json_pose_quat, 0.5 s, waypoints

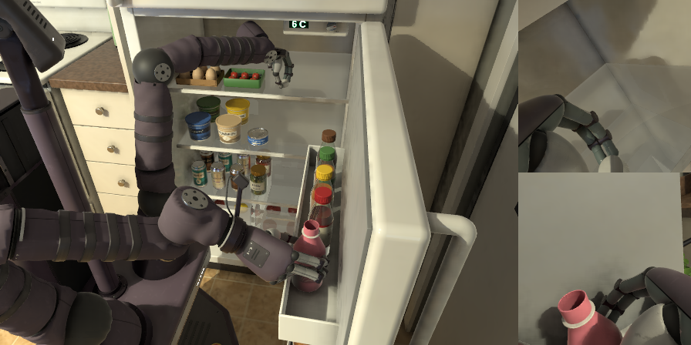R 490 -43 26, 53 58 -62, 74 -67 1, 55, tips 15 6 140, 23 76 141, 6 76 141, -9 37 57, -23 35 52. L 333 727 39, 15 17 -97, -32 -92 -21, 26, tips 15 -21 139, 24 -62 140, 7 -63 140, -9 -36 58, -23 -35 52. Camera 508 -546 585, -17 79 -59, 98 19 -2
{"right": {"position": [0.490, -0.043, 0.026], "rotation": [0.176, -0.821, -0.367, -0.401], "gripper": 0.055, "thumb": [0.015, 0.006, 0.140], "index": [0.023, 0.076, 0.141], "middle": [0.006, 0.076, 0.141], "ring": [-0.009, 0.037, 0.057], "little": [-0.023, 0.035, 0.052]}, "left": {"position": [0.333, 0.727, 0.039], "rotation": [0.096, -0.979, 0.169, -0.059], "gripper": 0.026, "thumb": [0.015, -0.021, 0.139], "index": [0.024, -0.062, 0.140], "middle": [0.007, -0.063, 0.140], "ring": [-0.009, -0.036, 0.058], "little": [-0.023, -0.035, 0.052]}}

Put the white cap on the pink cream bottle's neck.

{"right": {"position": [0.491, -0.043, 0.025], "rotation": [0.177, -0.821, -0.367, -0.400], "gripper": 0.040, "thumb": [0.017, 0.035, 0.136], "index": [0.022, 0.060, 0.137], "middle": [0.006, 0.060, 0.136], "little": [-0.023, 0.035, 0.053]}, "left": {"position": [0.341, 0.684, 0.042], "rotation": [0.095, -0.979, 0.169, -0.059], "gripper": 0.011, "thumb": [0.016, -0.036, 0.136], "index": [0.022, -0.055, 0.138], "middle": [0.006, -0.056, 0.138]}}
